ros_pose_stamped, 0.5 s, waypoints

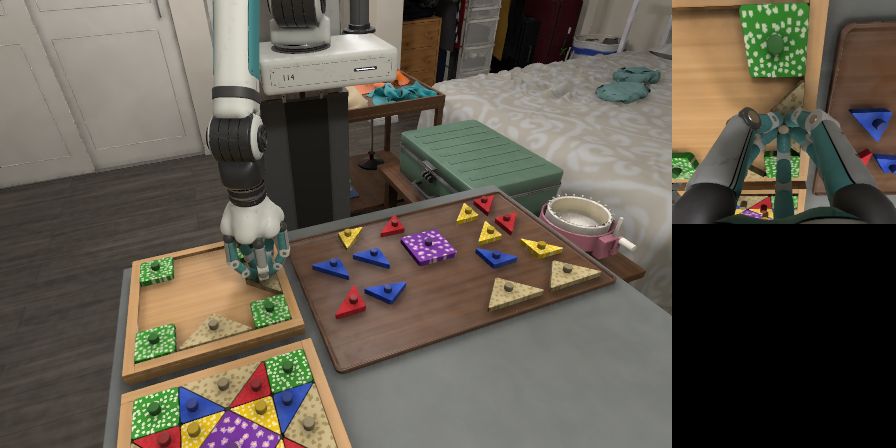R 539 -183 46, 0 0 -100, 77 64 0, 15, tips 0 -15 147, 14 -5 147, 9 12 147, -10 12 147, -15 -5 146. Base. Camera 1124 -172 537, -80 18 -58, 25 97 -4
pose: {position: {x: 0.5392, y: -0.1826, z: 0.0461}, orientation: {x: -0.427, y: -0.904, z: 0.001, w: 0.001}}
gripper: {position: 0.0149}
thumb: {thumb_x: 0.0000, thumb_y: -0.0155, thumb_z: 0.1469}
index: {index_x: 0.0145, index_y: -0.0045, index_z: 0.1471}
middle: {middle_x: 0.0087, middle_y: 0.0124, middle_z: 0.1471}
ring: {ring_x: -0.0096, ring_y: 0.0124, ring_z: 0.1467}
little: {little_x: -0.0155, little_y: -0.0052, little_z: 0.1462}
base: {forward: 0.0000, left: 0.0000, turn_left: 0.000}

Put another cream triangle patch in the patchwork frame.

pose: {position: {x: 0.5389, y: -0.1817, z: 0.0608}, orientation: {x: -0.427, y: -0.904, z: 0.001, w: 0.001}}
gripper: {position: 0.0200}
thumb: {thumb_x: 0.0000, thumb_y: -0.0175, thumb_z: 0.1470}
index: {index_x: 0.0168, index_y: -0.0052, index_z: 0.1473}
middle: {middle_x: 0.0099, middle_y: 0.0142, middle_z: 0.1472}
ring: {ring_x: -0.0108, ring_y: 0.0141, ring_z: 0.1468}
little: {little_x: -0.0177, little_y: -0.0061, little_z: 0.1463}
base: {forward: 0.0004, left: 0.0005, turn_left: 0.000}
